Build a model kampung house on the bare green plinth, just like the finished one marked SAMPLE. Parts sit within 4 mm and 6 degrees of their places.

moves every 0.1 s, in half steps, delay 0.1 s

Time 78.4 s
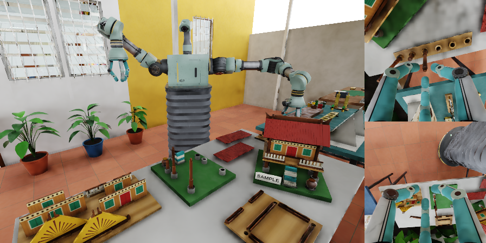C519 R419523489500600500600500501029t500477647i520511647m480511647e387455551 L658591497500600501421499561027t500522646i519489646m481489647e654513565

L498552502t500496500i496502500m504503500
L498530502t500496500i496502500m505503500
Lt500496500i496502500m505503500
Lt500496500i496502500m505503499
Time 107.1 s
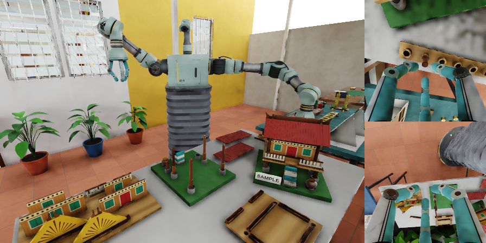C519 R419523489500600500600500501029t500477647i520511647m480511647e387455551 L667607486499600500401499514032t500524647i521488647m479488647e650519548

L496506500
L494516497500500498500
L494530497
L496536498t500496500i496502500m504502500
L498534500t500495500i496503500m505503500
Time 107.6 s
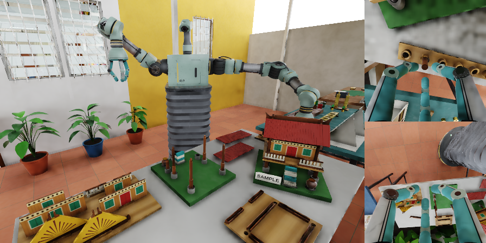C519 R419523489500600500600500501029t500477647i520511647m480511647e387455551 L667610485500600500401500513032t500524647i521488647m479488647e650520546

L498526502t500495500i496503500m505503500
L498514504t500495500i495503500m505503500
Lt500495500i495503500m505503500
Lt500495500i495503500m505503500
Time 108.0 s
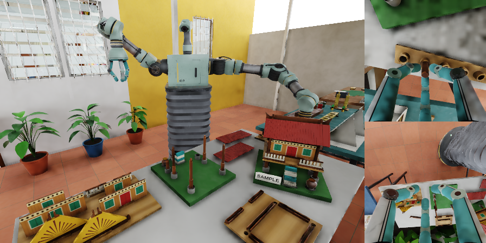C519 R419523489500600500600500501029t500477647i520511647m480511647e387455551 L666616485500600500401500514020t500518647i516491647m484491647e649522544

Lt500495500i495503500m505503500
Lt500499499i498501499m502501499
Lt500495497i493504496m507504496
Lt500491495i488507492m512507492
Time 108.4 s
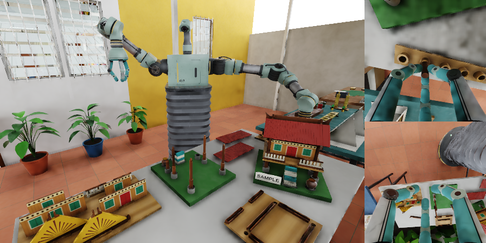C519 R419523489500600500600500501029t500477647i520511647m480511647e387455551 L666616485500600500401500513013t500514647i513493648m488493648e649522544

Lt500489494i486508491m514508491
hold
L500494502t500490495
L500480502
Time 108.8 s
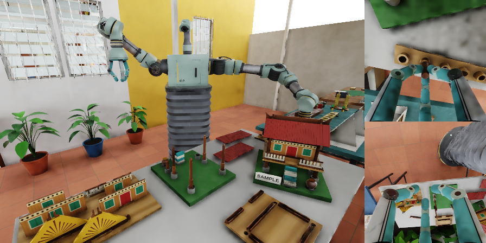C519 R419523489500600500600500501029t500477647i520511647m480511647e387455551 L666616485500600500401500513010t500513646i512493646m489494646e649523544

L500462502e503480504
L498440502
L498422500
L498398502
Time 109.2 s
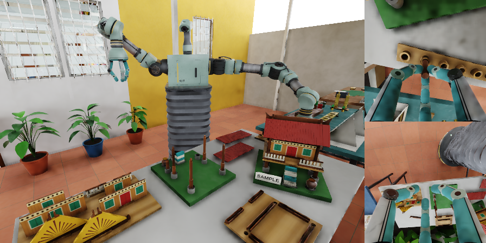C519 R419523489500600500600500501029t500477647i520511647m480511647e387455551 L667611485500600500401500514010t500513646i512493646m489494646e649520546

L498380502
L498370502
L498366502
L496366502
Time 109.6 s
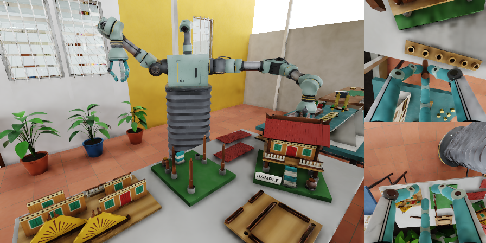C519 R419523489500600500600500501029t500477647i520511647m480511647e387455552 L667591485500600500401500514010t500513646i512493646m489494646e651514552

L494366501
L482370498
L466378496502502500500
L439402491502506500500
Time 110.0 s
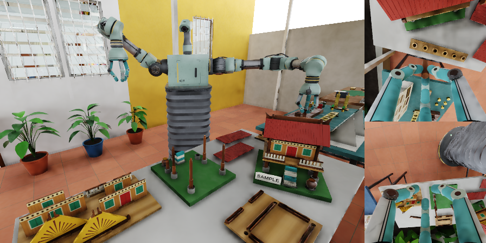C519 R419523489500600500600500501029t500477647i520511647m480511647e387455551 L666567485500600500401500513010t500513646i512493646m489494646e652508555

L413430488500510500500
L391468485500512500500e493478477
L377494483500512500500
L371514483502512500500
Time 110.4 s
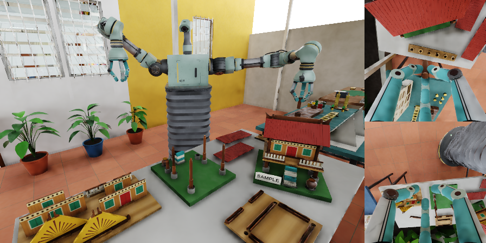C519 R419523489500600500600500501029t500477647i520511647m480511647e387455551 L652553483500600500402500519010t500513646i512493646m489494646e651504553

L369522482502512500500
L371526483500512502500
L371526483500512502500
L373526483500512502500
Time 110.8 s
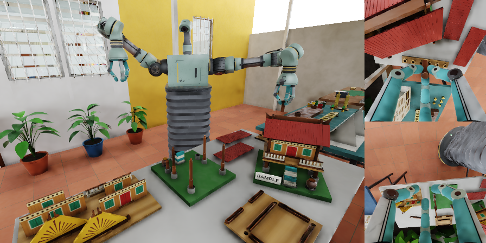C519 R419523489500600500600500501029t500477647i520511647m480511647e387455551 L628557479501600501404501526010t500513646i512493646m489494646e649503546

L371524483500514502500
L371526483498514502500
L371526483498514502500i488508493
L373526483500512502500
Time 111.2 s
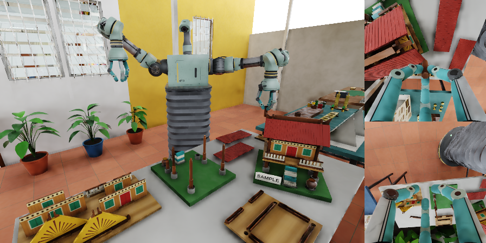C519 R419523489500600500600500501029t500477647i520511647m480511647e387455552 L604562475501600500406501534010t500513646i512493646m489494646e644503533

L373524481500512502500
L373524481500512502500
L373526483500514500500
L373526483500514500500
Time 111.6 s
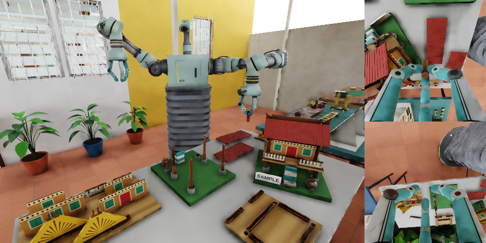C519 R419523489500600500600500501029t500477647i520511647m480511647e387455552 L581567471500600500409500542010t500513646i512494646m489494646e634504517

L373526483498512500500
L373526483498512502500
L375526483500512502500
L375526481500514502500
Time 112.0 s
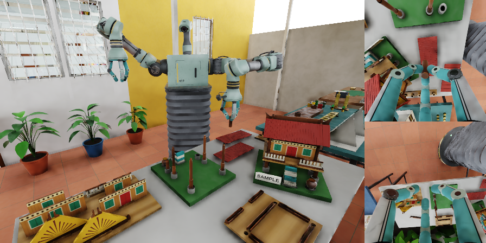C519 R419523489500600500600500501029t500477647i520511647m480511647e387455552 L557573468501600500413501549010t500513646i512494646m489494646e618506502

L375528481500514502500
L379538484498512502500
L387552485498510500500
L405574489498510500500
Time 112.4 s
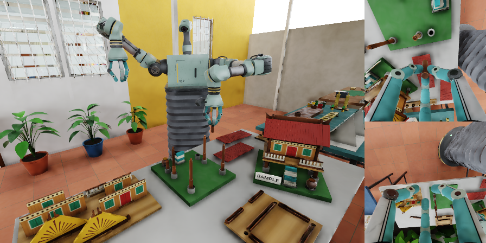C519 R419523489500600500600500501029t500477647i520511647m480511647e387455552 L534579464500600501417500556010t500513646i512494646m489494646e598510490

L425592491500508500500
L452600494500506502500
L472594497
L490574501
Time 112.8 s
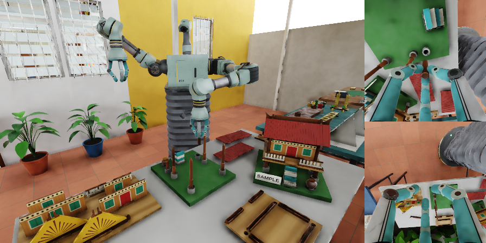C519 R418523489500600500600500501029t500477647i520511647m480511647e387455552 L518595462501600501420500560010t500513646i512494646m489494646e582521485

L498552502
L502530502
L502514502
L502506502
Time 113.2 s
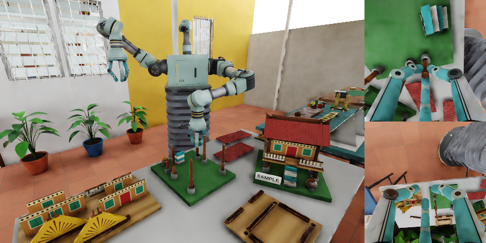C519 R419523489500600500600500501029t500477647i520511647m480511647e387455552 L516606461500600501421500561010t500513646i512494646m489494646e580528486

hold
hold
hold
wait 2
L504496502
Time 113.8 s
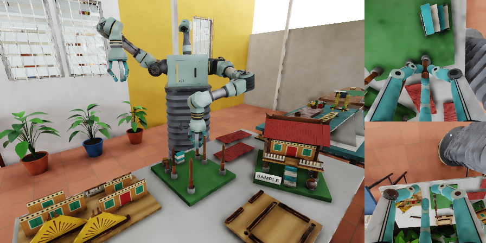C519 R419523489500600500600500501029t500477647i520511647m480511647e387455552 L516607461500600500421500561010t500513646i512494646m489494646e580529486

L506496503
hold
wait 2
L503504504
L505510509498500502500
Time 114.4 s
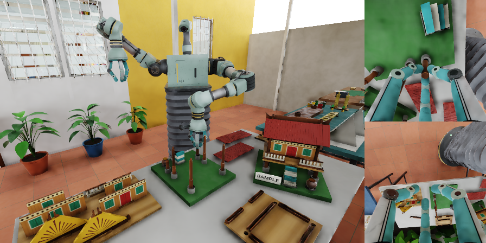C519 R419523489500600500600500501029t500477647i520511647m480511647e387455552 L517607461500600500421500561010t500513646i512494646m489494646e580529486

L505518509
L503522504
L502526502
L502526502
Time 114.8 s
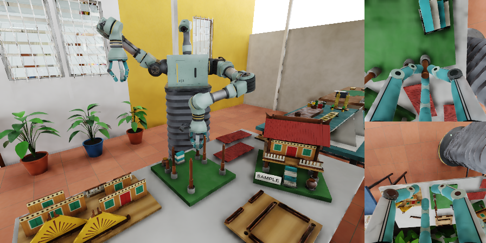C519 R419523489500600500600500501029t500477647i520511647m480511647e387455552 L517610462500600500421500561010t500513646i512494646m489494646e581531486

L502520502
L502510502
hold
hold
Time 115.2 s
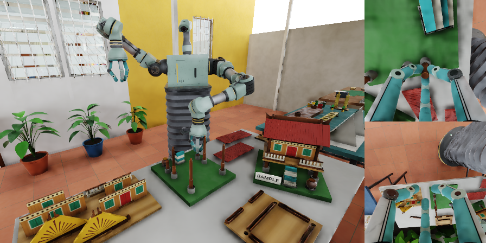C519 R419523489500600500600500501029t500477647i520511647m480511647e387455552 L517615462500600500421500561010t500513646i512494646m489494646e580534487

L502498502
hold
hold
Lt500495498i494505497m506504497
L502496502t500500499i499500500m501500500
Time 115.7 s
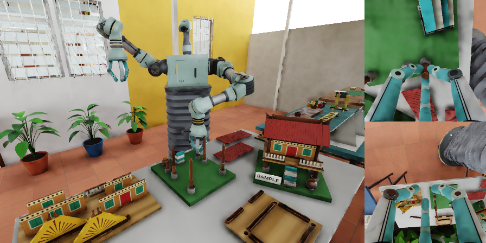C519 R419523489500600500600500501029t500477647i520511647m480511647e387455552 L517615462500600500421500561010t500514646i512494646m489494646e580534487

Lt500501500i501499500m499499500
L502494502t500502500i502499500m498499500
L502482502t500503500i503498499m497498499
L502464502t500505500i504497500m495497500
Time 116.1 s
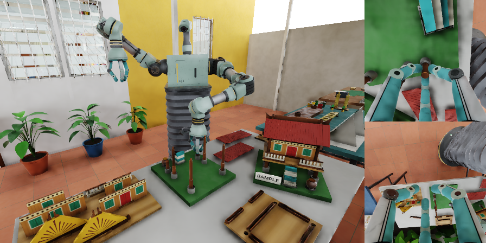C519 R419523489500600500600500501029t500477647i520511647m480511647e387455552 L517614462500600500421500561015t500516646i514492647m487492647e580534487

L504436502
L504416502e513456495
L504400502
L502396502
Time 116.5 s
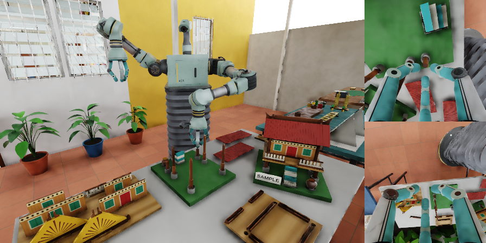C519 R419523489500600500600500501029t500477647i520511647m480511647e387455552 L517603462499600499421500561025t500520646i517490647m482490647e582528486

L502412500
L502436502
L502466502502500500500
L502484502
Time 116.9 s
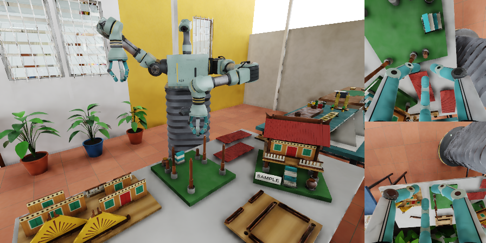C519 R419523489500600500600500501029t500477647i520511647m480511647e387455552 L517588462499600499421500561025t500521646i518490647m482490647e584518485

hold
hold
B501499499
B506494491
B515484476
